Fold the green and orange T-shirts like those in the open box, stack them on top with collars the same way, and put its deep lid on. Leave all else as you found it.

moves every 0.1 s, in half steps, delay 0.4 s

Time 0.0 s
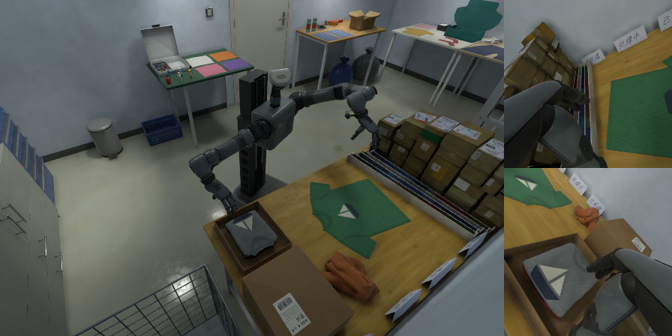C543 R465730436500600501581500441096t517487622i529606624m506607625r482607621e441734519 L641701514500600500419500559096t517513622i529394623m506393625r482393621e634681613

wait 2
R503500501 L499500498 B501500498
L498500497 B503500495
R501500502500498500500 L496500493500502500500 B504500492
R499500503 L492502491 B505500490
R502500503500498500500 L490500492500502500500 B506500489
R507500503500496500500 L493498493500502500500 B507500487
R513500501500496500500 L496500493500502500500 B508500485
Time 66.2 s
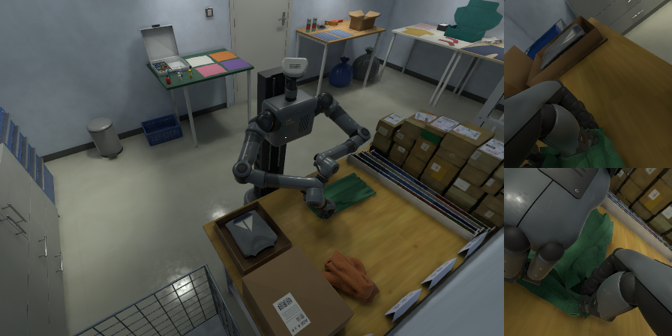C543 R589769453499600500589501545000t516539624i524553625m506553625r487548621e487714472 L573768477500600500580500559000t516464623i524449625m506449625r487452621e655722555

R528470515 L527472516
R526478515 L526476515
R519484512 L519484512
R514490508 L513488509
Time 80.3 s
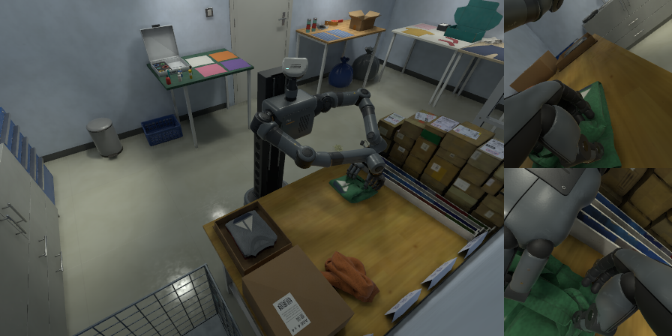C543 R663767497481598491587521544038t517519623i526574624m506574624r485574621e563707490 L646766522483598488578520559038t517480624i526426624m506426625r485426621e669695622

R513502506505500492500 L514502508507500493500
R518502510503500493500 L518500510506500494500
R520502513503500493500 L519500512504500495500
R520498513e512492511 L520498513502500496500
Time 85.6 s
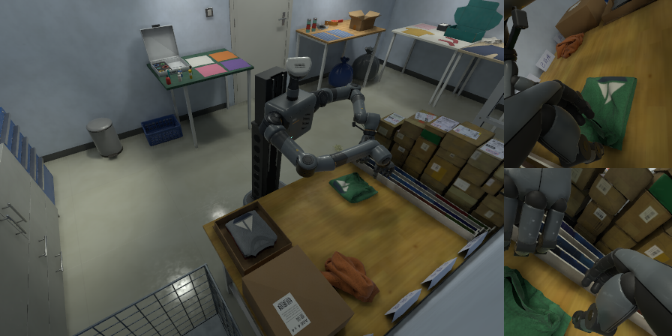C543 R668744497500600500584500555038t517519623i526574624m506574624r485574621e561702470 L652743531500600500529500596037t517480624i526426624m506426625r485426621e662696643

R482500476500506500500e480492487 L489500479500506500500 B500500511
R485500479 L490500480500506500500 B500500510
R487502482498504501500 L492498484500504500500 B500500508
R488500484498504501500 L492500486500504500500 B500500506
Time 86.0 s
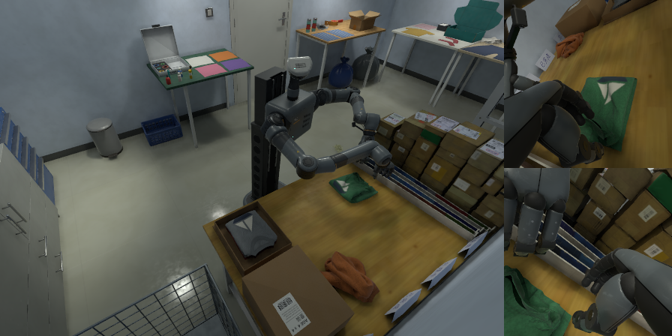C543 R668743496499600500584500554038t517519623i526574624m506574624r485574621e561703468 L652743530500600500529500596037t517480624i526426624m506426625r485426621e661701642

R489500486500504500500 L494500490
R491500489 L495500492500502500500 B500500501
R493498493500502500500 L496498493500502500500
R495498496 L497500495
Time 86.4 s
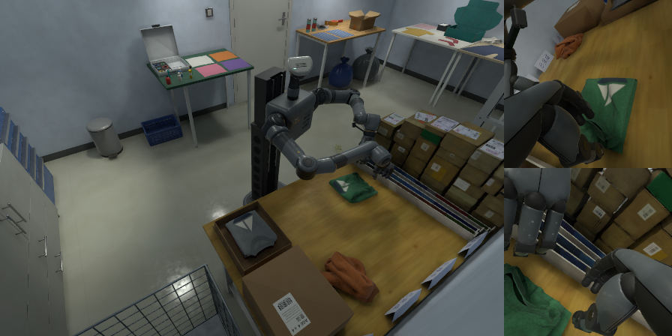C543 R667743495499600500584501554038t517519623i526574624m506574624r485574621e561702466 L652743529500600501530500595037t517480624i526426624m506426625r485426621e661704641

R498500497 L498500497
hold
hold
hold
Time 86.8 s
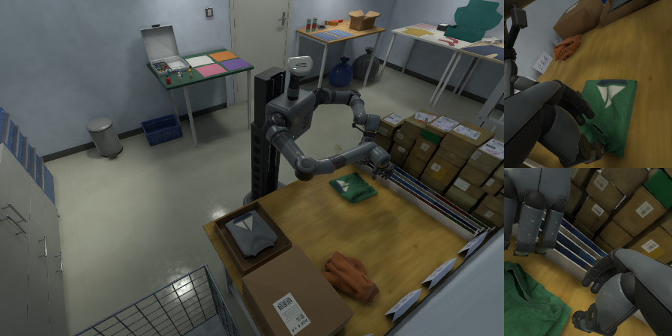C543 R666743494500600500585500553038t517519623i526574624m506574624r485574621e559702464 L651743528500600501531500595037t517480624i526426624m506426625r485426621e662705639

Rt500496500i500504500m500504500r500505500 L500500500500494500500t500504500i500496500m500497500r500496500
Rt500495500i500505500m500505500 L500500500500488500500t500505500i500495500m500495500r500495500
R498502501 L499502498500480500500
R498502504r500502500 L499502498500474500500
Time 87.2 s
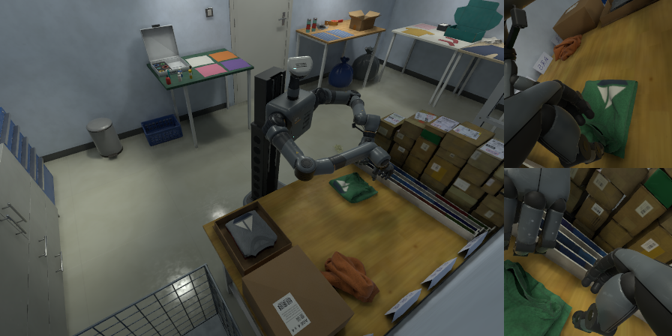C543 R666743493499600500585501553038t517519623i526574624m506574624r485574621e559702464 L651743528500600501531500595037t517480624i526426624m506426625r485426621e662706638

R498504504 L499504498500472500500
R498506501 L501506497499472498500
R498508501 L501508497499472498500
R498508501 L501508497500472500500
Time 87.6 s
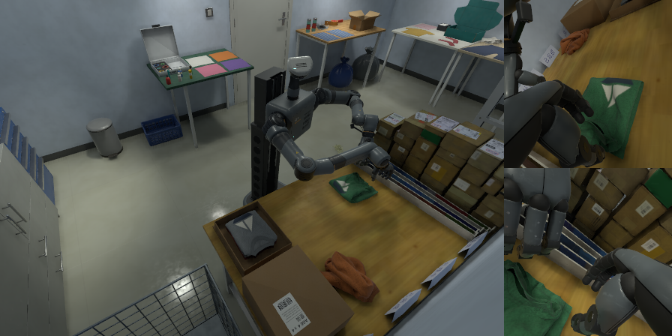C543 R666744493499600500585501553047t517515623i526578624m506579624r485578621e558702464 L650743527499600501520499598046t517485624i526422624m506421625r485422621e662706639

R498508504 L498510497500472500500
R498510504 L498512497500472500500
R498512501 L498512497499472498500
R499512503 L498512497499472498500
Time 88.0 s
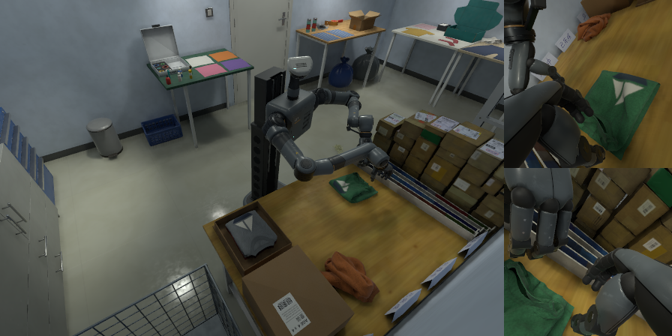C543 R665745494499600500585501553048t517515623i526579624m506579624r485579621e558703464 L651744527500600500498500600047t517485624i526422624m506421625r485421621e661707640

R498514504 L500514496500472500500
R497514502 L500516496500472500500
R498516501 L500518496500472500500
R498516501 L498518497500472500500
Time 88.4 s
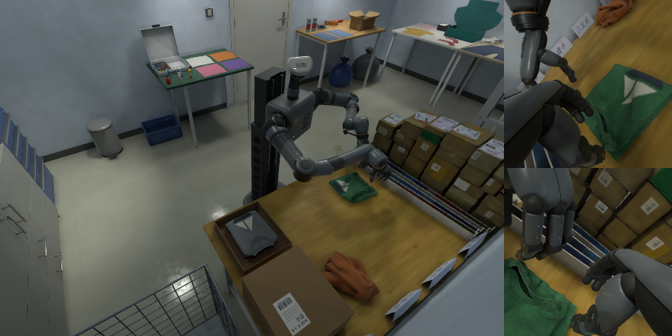C543 R665747494499600500585500553048t517515623i526579624m506579624r485579621e558704464 L650747526500600500477500597047t517485624i526422624m506421625r485421621e660711639

R498516504 L498518497499472498500
R498516504 L498518497499472498500
R498518504 L499518494500472500500
R497518502 L499518494500472500500
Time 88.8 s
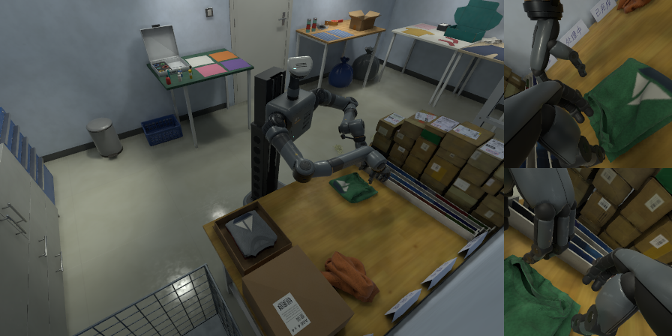C543 R664751495499600500585501553048t517515623i526579624m506579624r485579621e557705464 L650750525499600500456500590047t517485624i526422624m506421625r485421621e660717636

R497520502 L499520494502472499500
R498522501 L497524495502472499500
R498528501 L496528493500472500500
R497532502499502498500 L496532493500474500500e491522475
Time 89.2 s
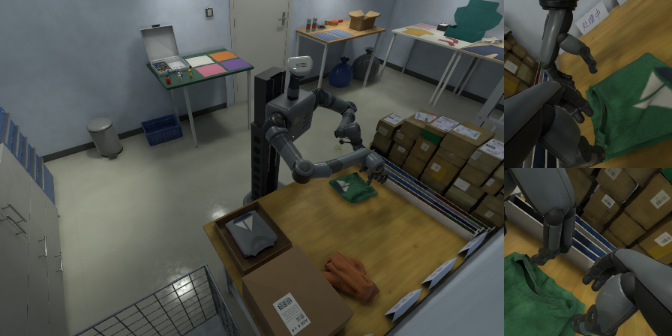C543 R664755496500600500585500553048t517515623i526579624m506579624r485579621e557707465 L650755524500600499438500578047t517485624i526422624m506421625r485421621e658722631

R497536502 L497536495500478500500e492518479
R498536501 L498536497500484500500
R501534502 L499534498500492500500
R501530502 L500530500
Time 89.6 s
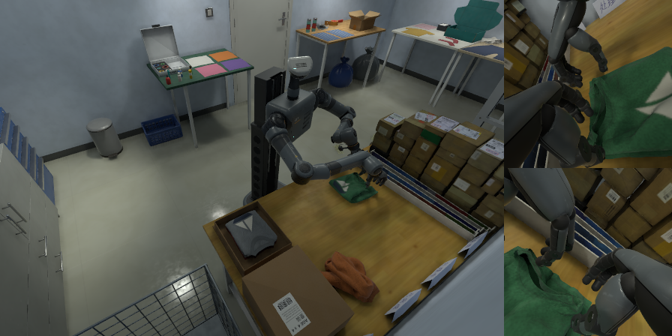C543 R664760496500600500585500553048t517515623i526579624m506579624r485579621e556709465 L649760523500600500423500563047t517485624i526422624m506421625r485421621e656729625

R500522500 L500522500
R499516498 L500514500
L501510502
R500504500
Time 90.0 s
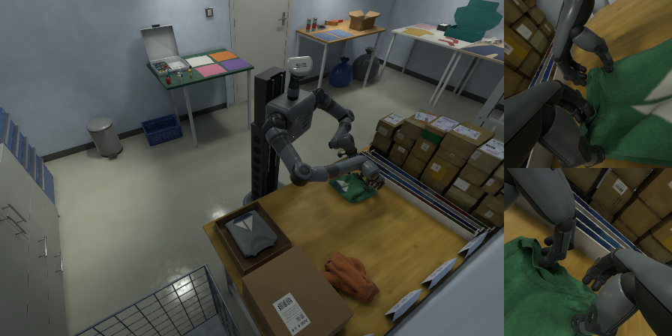C543 R663768496500600500585500552048t517514623i526579624m506579624r485579621e556713466 L649768522500600500417500555047t517485624i526422624m506421625r485421621e654732623

hold
R500504500
hold
Rt500500501
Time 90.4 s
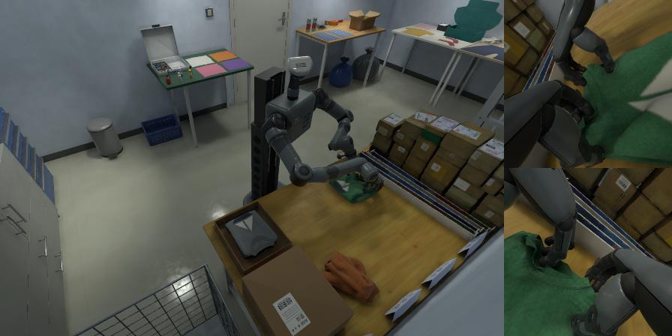C543 R663770496500600499585500552048t517515623i526579624m506579624r485579621e556715467 L649770522500600500417500555047t517485624i526421624m506421625r485421621e654733623

Rt500503500i500498500m500498500r500497500 Lt500495500i500503501m500503500r500503500
R500506500t500505500i500495500m500495500r500495500 L500506500t500493500i500505500m500505500r500505500
R500508500t500505500r500495500 L500508500m500505500r500505500
R500508500t500505500i500495500m500495500r500495500 Lt500495500i499506500m500505500r500505500
Ri500496500m500495500r500495500 Lt500496500m500505500r500505500
Rt501505500i500496500r500495500 Lt500496500m500505500r500505500
Ri500496500m500495500r500495500 Lt500496500i499506500m500505500r500505500
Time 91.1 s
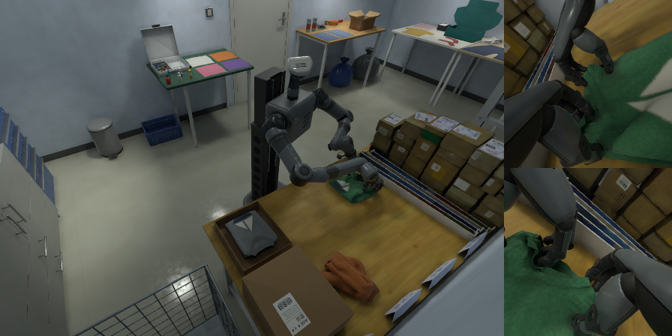C543 R663771496500600499585500552043t516516623i526575625m506576624r485576621e556715467 L649770522500600499417501555040t517480624i526423625m506424625r485425621e654733623

Rt501505500i500496500m500496500r500495500 Lt500495500i499507500m500506500r500505500
Rt500506500i500495500m500495500r500495500 Lt500495500m500506500r500505500
Rt500506500i500495500m500495500r500495500 Lt500495499i499508499m500506499r500505500
Rt500507500i500495500m500495500r500495500 Lt500495499i499508499m500506499r500505500
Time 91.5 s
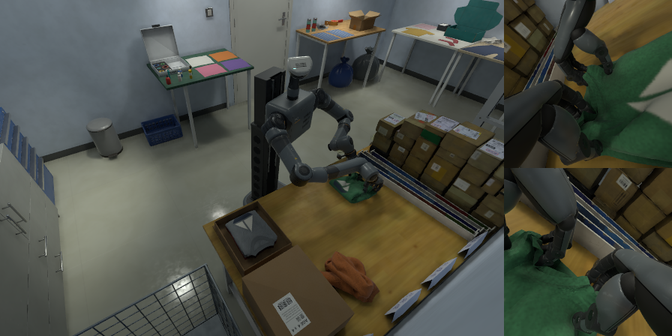C543 R663771496500600499585500552036t516518624i526571625m506570624r485569621e556715467 L649770522501600499417501555031t517476624i526426625m506429625r485431621e653733623

Rt501507500i500495500m500495500r500495500 Lt500495500i500503500m500506500r500505500
Rt501508499i499495500m500495500r500494500 Li500501499m500505500r500506500
Rt501508499i499494500m500495500r501494500 L499508503t500496500m500505500r501506500
Rt500503499i499494499m500495500r501494500 Lt500495500m500506500r501506500
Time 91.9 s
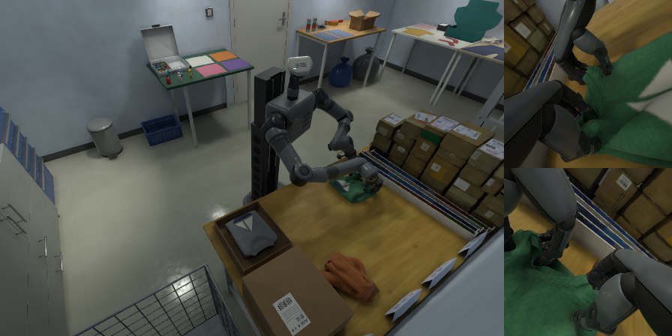C543 R663771496500600499585500552027t516521624i525566625m506564624r486563621e556715467 L649770521501600499417501555020t517471624i525431625m506436625r486437621e653733623

Ri499493500m500495500r501494500 Lt500494499i500500501m500506499r501506500
Ri499494500m500495500r501494500 Lt500494499i500499500m500507499r501506499
Ri499493500m500495500r501494499 Lt500494499m500507499r501506499
Ri499492499m500495500 Lm500502499
